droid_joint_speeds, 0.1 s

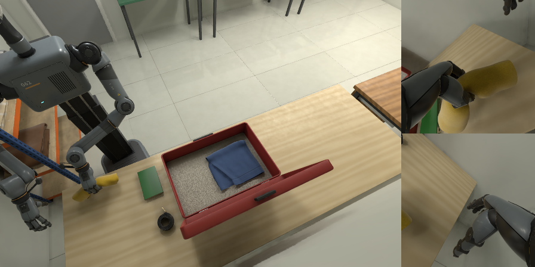R joints -15 47 -18 113 12 -51 44, 471 -353 143, 0 0 -100, 99 -15 0, 96, tips 16 -11 122, 29 104 124, 6 105 125, -18 104 121. L joints 31 11 -77 87 -2 -73 79, 446 -117 107, -5 1 -100, -99 16 5, 13, tips 17 -34 123, 25 -63 124, 6 -63 124, -14 -60 122. Torso joints 849. Base. Camera 1069 225 1172, -46 26 -85, 55 84 -4

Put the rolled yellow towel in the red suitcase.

[0.01, 0.00, 0.00, -0.01, 0.00, 0.00, 0.00, 0.00, 0.000, 0.000, 0.000, 0.000, 0.000, 0.000, 0.000, 0.000, 0.000, 0.000, 0.000, 0.000, 0.06, 0.11, 0.19, 0.34, 0.22, -0.33, -0.24, 1.00, 0.000, 0.000, 0.000, 0.000, 0.000, 0.000, 0.000, 0.000, 0.000, 0.000, 0.000, 0.000, 0.000, 0.000, 0.000, 0.00]
